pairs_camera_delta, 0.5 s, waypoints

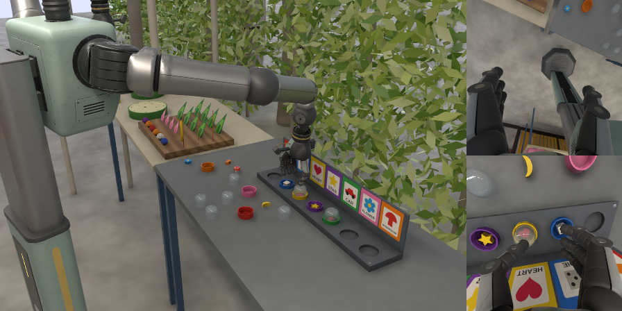R 213 69 1477, -5 85 53, -43 -50 76, 52, tips 0 -35 144, 23 35 146, 0 35 147, -23 34 146. L -440 -346 1505, 2 91 42, 69 29 -67, 126, tips 0 76 145, 23 -74 147, 0 -74 147, -23 -74 147. Base. Camera 780, -2 -90 -43

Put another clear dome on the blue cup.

R: position x=-1 y=-6 z=-3 rotation rx=+1.1 ry=-0.5 rz=+0.5 grip=+2 thumb thumb_x=+0 thumb_y=-2 thumb_z=+1 index index_x=+0 index_y=+0 index_z=+0 middle middle_x=+0 middle_y=+0 middle_z=-1 ring ring_x=+0 ring_y=+2 ring_z=+0 | L: position x=+1 y=-1 z=-1 | base forward=+0 left=+0 turn_left=+0.0
